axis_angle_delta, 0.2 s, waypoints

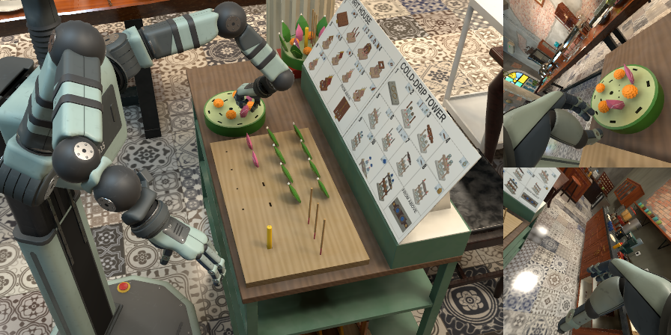R 443 -331 438, 0 0 -100, 100 0 0, 81, tips 13 -10 103, 18 89 104, 3 90 105, -11 90 102. L 322 519 128, -13 7 -99, 93 -33 -14, 24, tips 12 -21 104, 20 -58 105, 5 -58 105, -8 -34 55. Base. Camera 695 -876 1214, -19 71 -68, 97 24 -2

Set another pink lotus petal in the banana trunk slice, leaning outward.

right position: 0.0 0.0 0.0
left position: 1.0 -3.2 -0.3; rotation: -0.13 -0.37 0.92 10.1; gripper: 2.4; thumb: 0.0 0.0 0.0; index: 0.0 0.0 0.0; middle: 0.0 0.0 0.0; ring: 0.0 0.0 0.0
base: 0.0 0.0 0.0
